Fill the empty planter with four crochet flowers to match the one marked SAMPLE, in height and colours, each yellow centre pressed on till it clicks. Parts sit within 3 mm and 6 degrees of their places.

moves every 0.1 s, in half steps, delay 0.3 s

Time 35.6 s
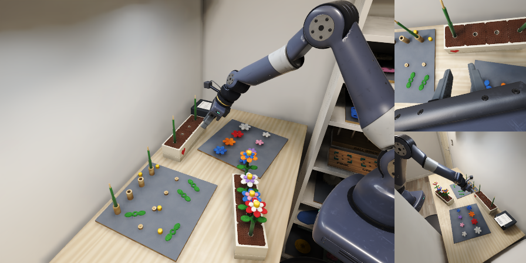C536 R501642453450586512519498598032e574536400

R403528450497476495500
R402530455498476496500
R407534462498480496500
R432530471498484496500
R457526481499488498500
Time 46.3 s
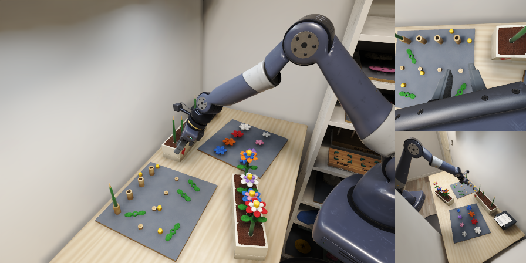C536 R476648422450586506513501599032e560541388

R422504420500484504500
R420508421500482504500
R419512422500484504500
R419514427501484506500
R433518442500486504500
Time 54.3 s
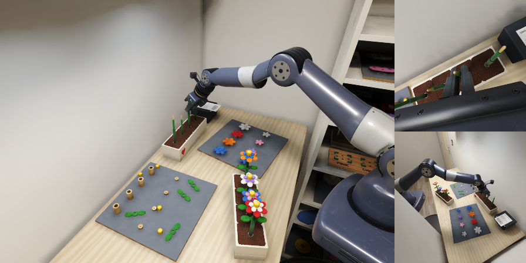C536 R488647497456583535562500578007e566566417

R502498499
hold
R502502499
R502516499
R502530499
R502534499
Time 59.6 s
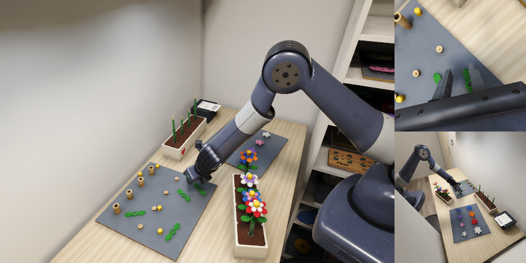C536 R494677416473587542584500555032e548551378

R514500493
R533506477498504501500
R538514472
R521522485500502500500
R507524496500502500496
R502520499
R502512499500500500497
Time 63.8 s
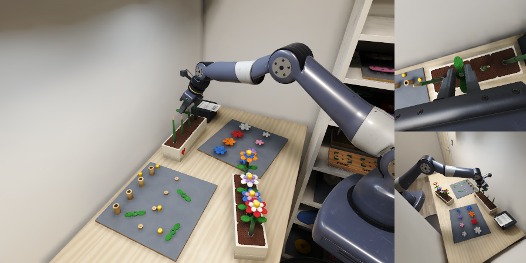C536 R482640484455587522544500590020e564562413

hold
hold
R501498497
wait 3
R497502490
R493504481
R495506485
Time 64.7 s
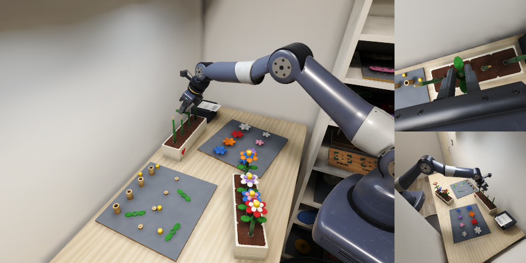C536 R482640484455587522544500590020e564562413

R499508494
R502518499
R502524499
R502524499
R502518499
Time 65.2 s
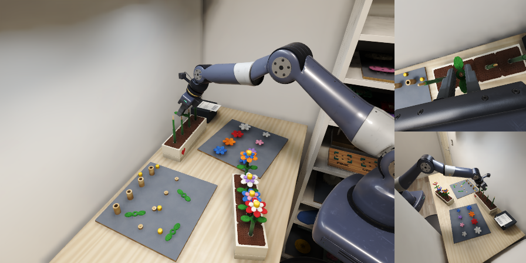C536 R480642481455587522545500590020e563562412

R502512499
R502508499
R502506499
R502506499
hold
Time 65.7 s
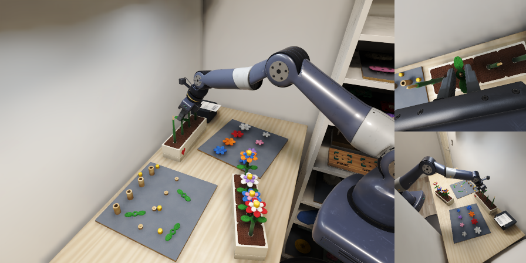C536 R480648481455587522544500590020e562564413

hold
hold
R503514501
R502532499
R502544499
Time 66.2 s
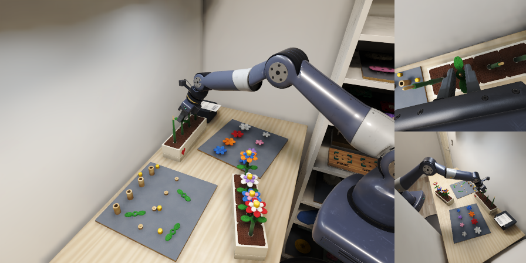C536 R480649481455587522544500590020e562565413

R504542498
R502530499
R504520498
R502510499
R502506499
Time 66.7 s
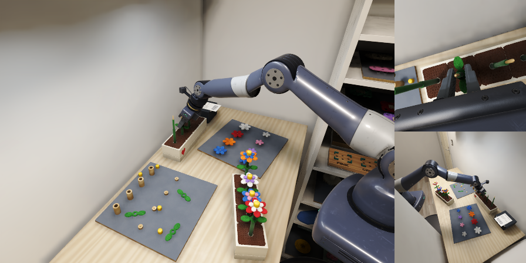C536 R480659481455587522545500590020e560571414

hold
hold
R502500499500500500510
R502500499500500500509
hold
hold
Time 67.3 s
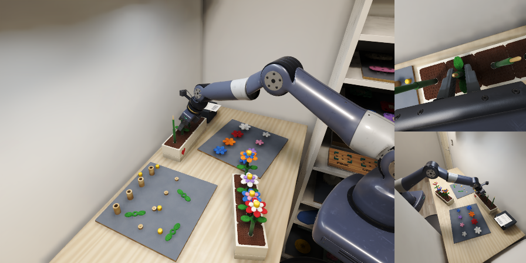C536 R480661481455587522545500590020e560572415

R504494498
R509484496
R519470488
R536454464500506500500
R551448436500510500503
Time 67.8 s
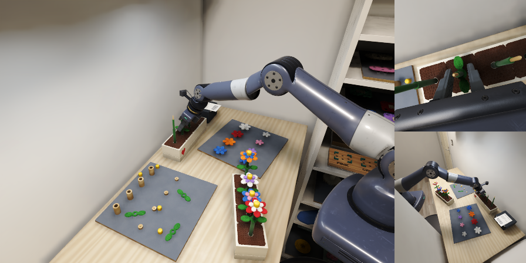C536 R481660481455587522544500590029e561570414

R547456411500512500500
R537476399500514500500
R520498394500514500500
R510510390497514499500
R500520388497514499500
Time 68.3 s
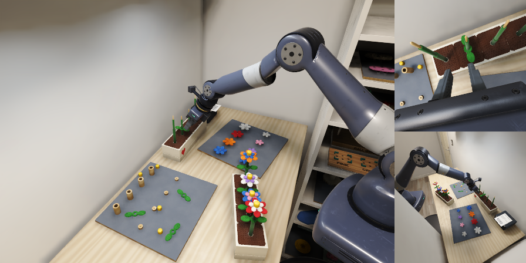C536 R491650463457586527552500585032e566546403

R496528390500512500500
R493536392498512501500
R487540394498514501500
R485546398498514501500
R484550401498514501500
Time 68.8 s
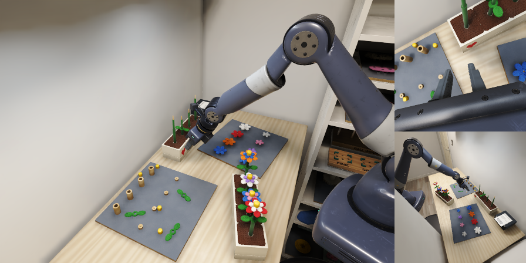C536 R491656434461587531563500578032e561540388

R485558407497514499500
R483560412500514500500
R487550439500512500500
R495534467
R500520487498504501500
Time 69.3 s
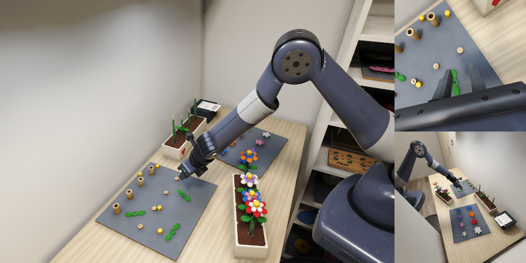C536 R486671408466587536572500569032e549548374

R501512493
R501506497
hold
hold
hold
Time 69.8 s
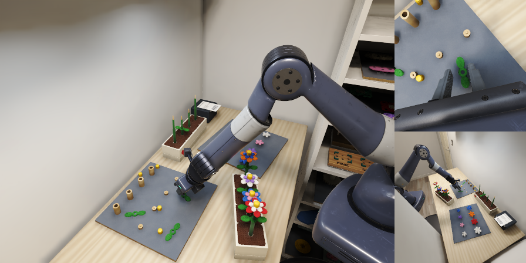C536 R485677403467587537575500566032e545552371

hold
R501516502500502500500
R502532504500504500496
R502532504
R503518501500500500497
R503508501
R502504499
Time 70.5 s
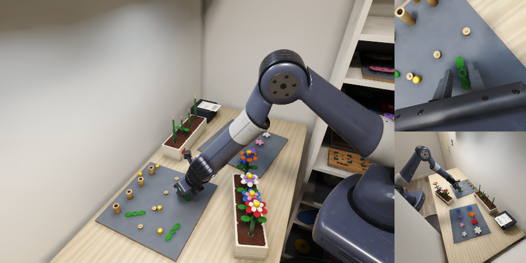C536 R485681404468587538576500565028e543557372

hold
hold
hold
R503502501500500500496
hold
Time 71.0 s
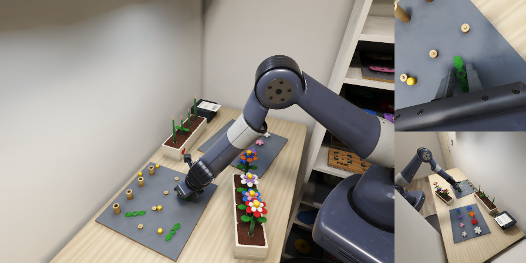C536 R485683404468587538576500565025e543558372

R502502499498500501496
hold
R502502499498500501496
hold
R502502499500500500505
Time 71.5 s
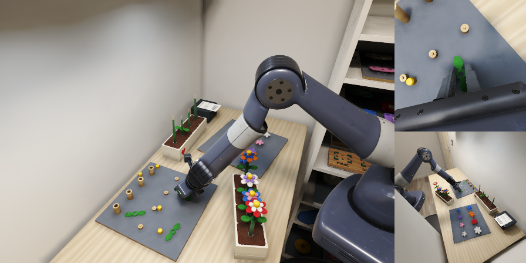C536 R485683404468587538576500565020e543558372

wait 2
R502470504498500501490
R504438513499498503500
R513418538501494502500
R521418563500490500500
R523426582500488500500
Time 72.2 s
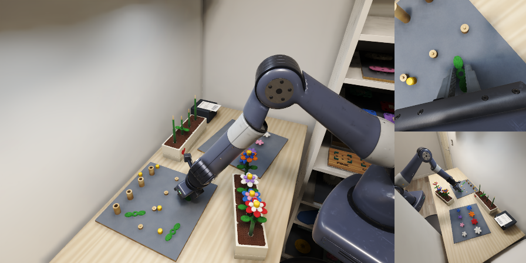C536 R485679405467587538576500565020e545553372

R523438591500488500500
R523446596502488499500
R524448602502488499500
R524454602502490499500
R522458603503488501500
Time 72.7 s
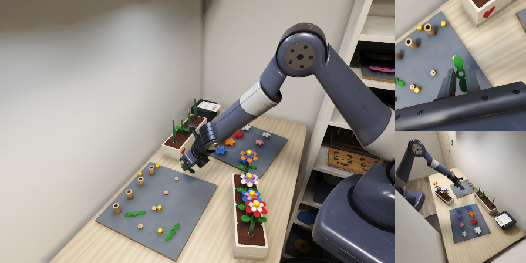C536 R490660424464587534569501572020e558541384

R521462604502488499500
R520464606500488500500
R517466606500488500500
R515468606502488499500
R510470609502488499500
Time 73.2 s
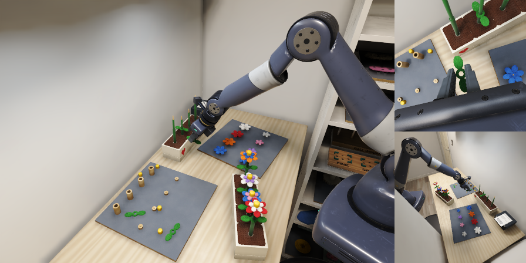C536 R495649452461587530561500579020e568540398

R505476607501488502500
R497478609501488502500
R488482605502490499500
R473490589502490499500
R465496569501492502500
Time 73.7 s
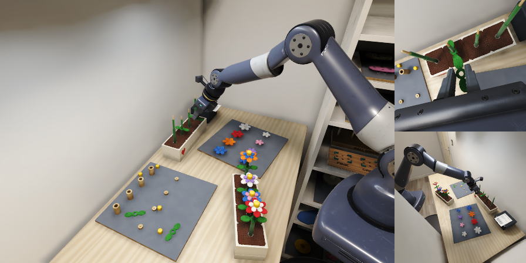C536 R497642481457587525551501586020e571551412

R473498540501496502500
R486496516
R495496503
hold
hold
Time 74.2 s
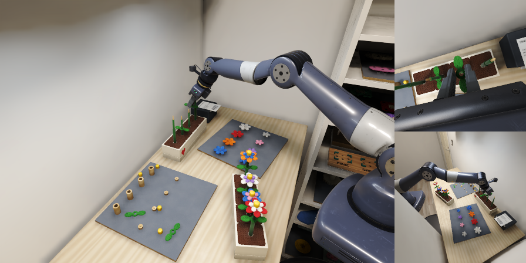C536 R490640499456587522545500589020e568571421

R502498499500498500500
hold
R502498499
R500498496
R496500487
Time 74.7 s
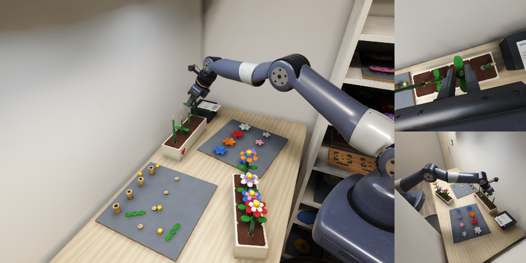C536 R490640500455587522544500590020e568572421

R493502481
R495506485
R499510494
R502518499
R502524499
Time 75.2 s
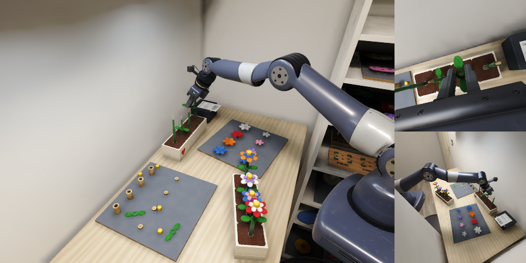C536 R489641497455587522544500590020e567570420

R502522499
R502518499
R502512499
R502508499
R502506499
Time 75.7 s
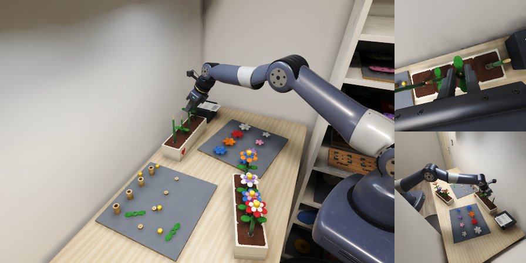C536 R488646497455587522544500590020e566573421

R504506498
hold
hold
hold
R502514499
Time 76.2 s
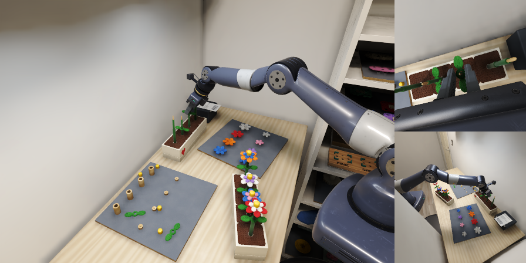C536 R488649497455587522544500590020e566574421

R502532499
R502544499
R502542499
R502532499
R502518499
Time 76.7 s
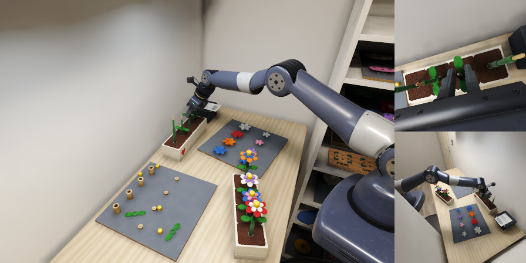C536 R488655497455587522544500590020e566577422

R502508499
R502506499
hold
hold
R502500499500500500510
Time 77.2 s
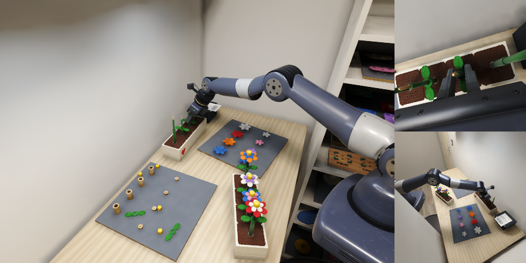C536 R488661497455587522544500590020e565581422

R502500499500500500509
hold
hold
R504496498
R512490492
R523482484500498500500
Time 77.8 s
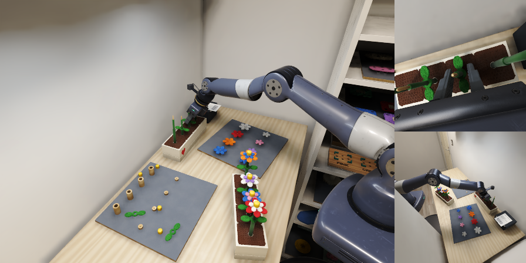C536 R488661497455587522544500590029e565581422

R546478463500494500500
R565480438499490498503
R562484413500488496500
R543490398500486496500
R515496387498484496500
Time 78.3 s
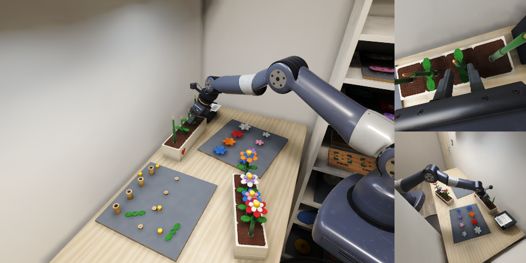C536 R495658491455587521542500591029e569564419

R495500386498484496500
R476502385498486496500
R467506389498486496500
R456508394498486496500
R451510397498486496500
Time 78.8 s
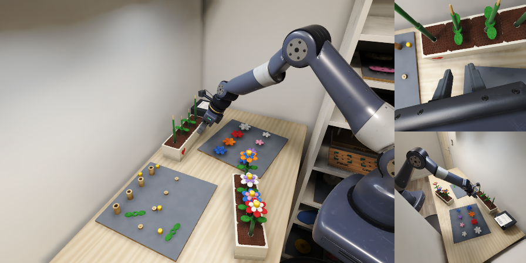C536 R501656463455588515530499596032e569547407

R445512400501486497500
R442514402499484498500
R439514405498484496500
R436514407498486496500
R435516410499486498500
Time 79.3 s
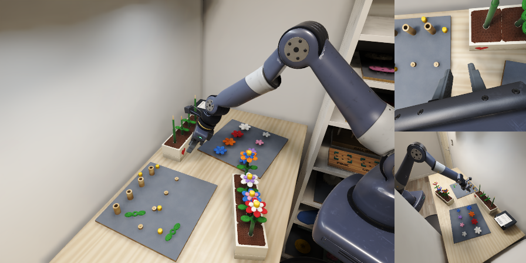C536 R488660435457590509517499599032e560546395

R431516412499486498500
R430518414499486498500
R430520414499486498500
R428522415499486498500
R427524418498486496500
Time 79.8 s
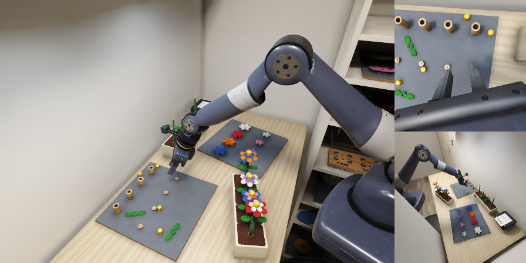C536 R469664411459591502504499600032e549553384

R427528420498486496500
R431532425499486498500
R446528442500490500500
R470520466500494500500
R486514485500496500500
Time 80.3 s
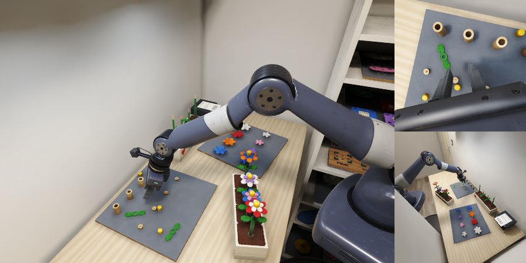C536 R449672389462593496490500600032e538570373

R495510494
R499504498
R502500499
hold
hold
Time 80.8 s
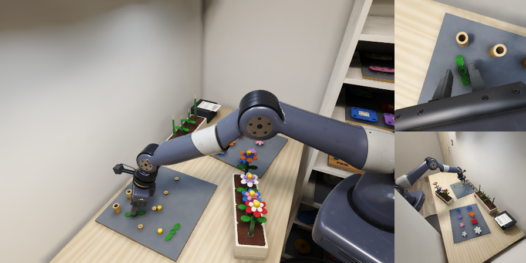C536 R443677382463593495486500599032e535578370

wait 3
R504496503
hold
hold
R504498498
hold
R502506499
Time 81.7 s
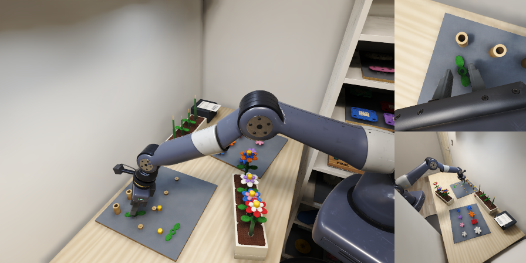C536 R443677382463593495486500599032e535578371

R503524501
R503532501500502500496
R500524500
R502514499500500500496
R503508501
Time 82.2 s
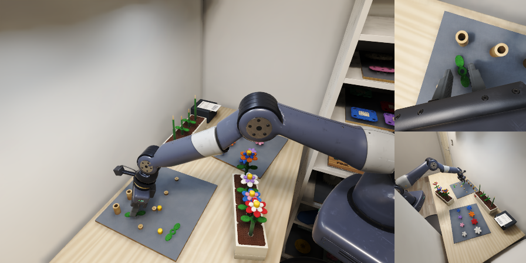C536 R443681382463593495486500599032e534581371

hold
hold
R502502499501500502496
hold
R503502501500500500496
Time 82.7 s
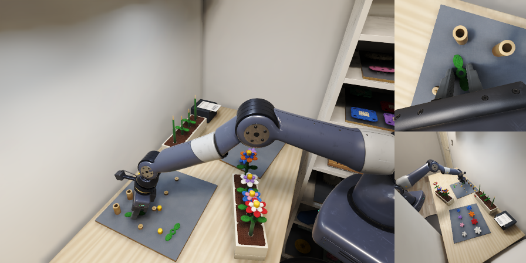C536 R443684382463593495486500599025e534583371

hold
R503502501500500500496
hold
hold
R504478503500500500490
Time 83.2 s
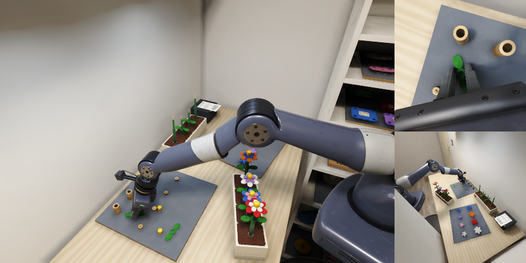C536 R443684382463593495486500599020e534583371

R506450508500502500500
R513424527500508500500
R525412550500514500500
R534412568500518500500
R538422580500518500500
R539434583500518500500
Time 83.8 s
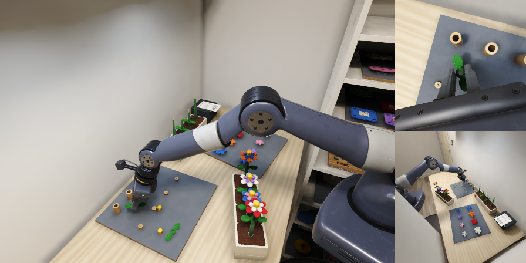C536 R445670388462593497492500600020e537571373

R540436589500518500500
R543438590500518500500
R542442593500518500500
R542448593502518499500
R542448597502518499500
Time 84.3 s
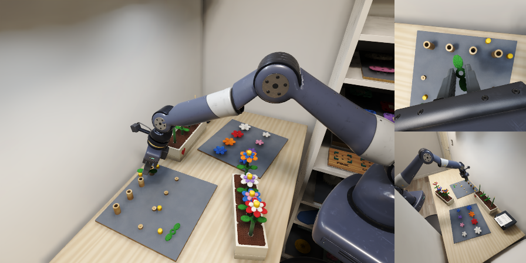C536 R455652411462593503509500600020e547556382

R541452596500518500500
R542452597500518500500
R542456597500520500500
R540458598500520500500
R539462604500518500500
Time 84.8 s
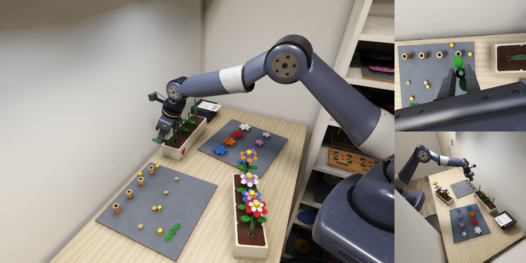C536 R466639437464593509526500597020e555551392

R536468603500516500500
R525480586500514500500
R513490563502512499500
R503500537502508499500
R497504517
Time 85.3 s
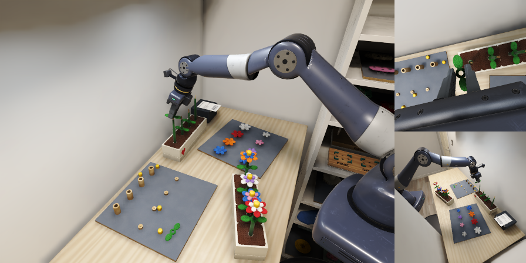C536 R475630463466593514541501591020e559555403

hold
hold
hold
hold
hold
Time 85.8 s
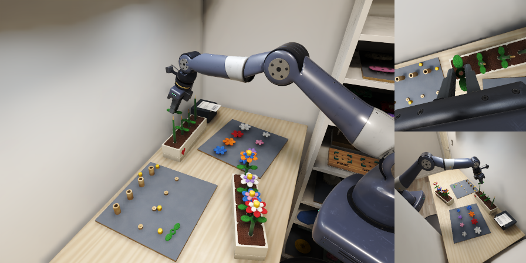C536 R475631468467593516544500590020e558559405

hold
R502498499
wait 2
R496500488
R494504479
R495506485
R500510496
R503518501
R504524498
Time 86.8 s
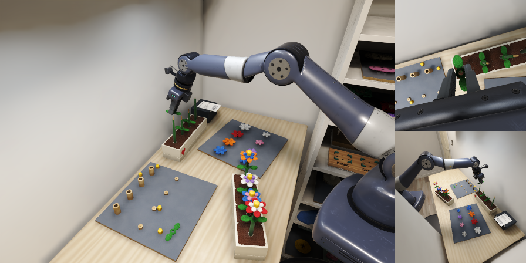C536 R473631465467593516544500590020e558559404

R504524498
R502518499
R503514501
R503508501
R504506500
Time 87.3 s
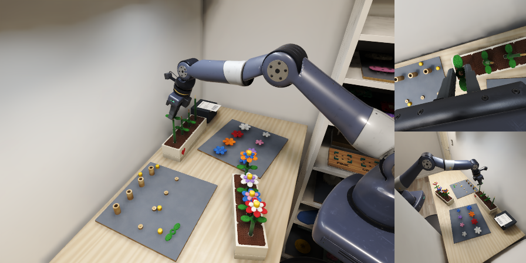C536 R473637465467593516544500590020e557561405

R504504498
R502502499
R502500499
hold
hold
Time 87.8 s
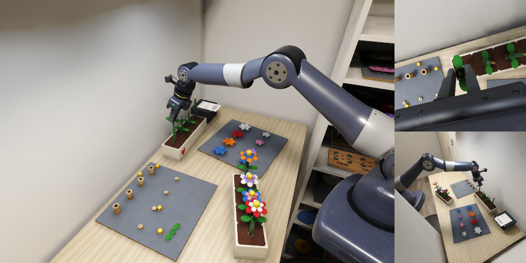C536 R473639465467593516544500590020e557562405

R504514498
R504532498
R502544499
R501540502
R502532499
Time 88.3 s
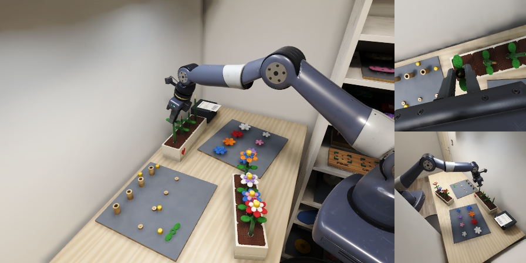C536 R473643465467593516544500590020e556563405

R502520499
R504510498
R504506500
hold
hold
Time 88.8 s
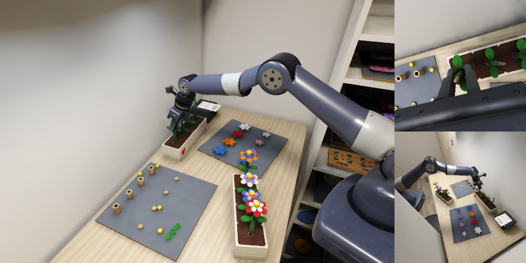C536 R473651465467593516544500590020e555567406

R502500499
hold
R502500499500500500510
R502500499500500500509
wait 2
R505494497
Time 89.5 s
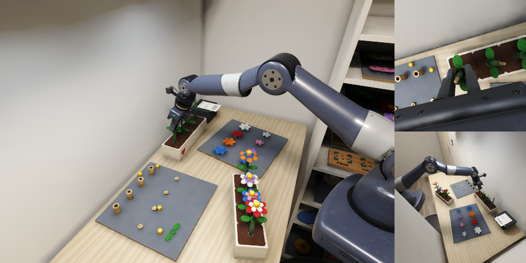C536 R473651465467593516544500590029e555567406

R517478489501498502500
R530460476499492503500
R544452449500482504500
R550462421500472504503
R544478400498466505500
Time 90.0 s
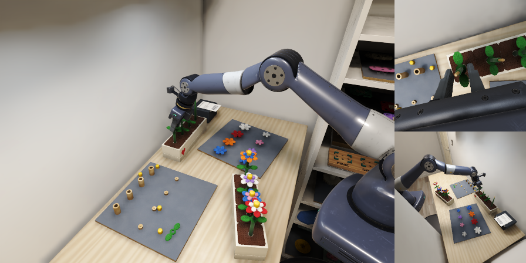C536 R476647463465592515541500591029e558560405

R533498392498464505500
R524514387498464505500
R515522383498464505500
R508528386498464505500
R503534389498464505500
